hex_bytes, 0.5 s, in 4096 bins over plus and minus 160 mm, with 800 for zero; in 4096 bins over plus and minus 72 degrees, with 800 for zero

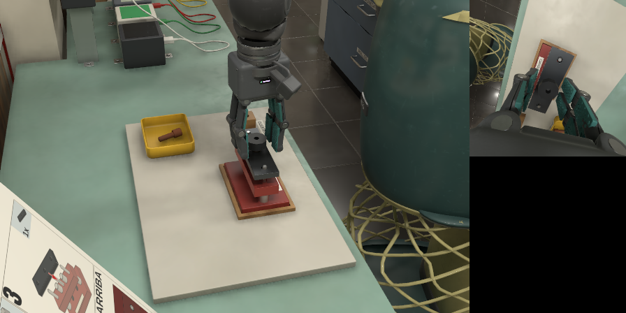R 35 508 759, 1 100 0, -94 1 -33, 46. Camera 623, 0 58 81, 100 0 0

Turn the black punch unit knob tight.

8077FC80880880018797C
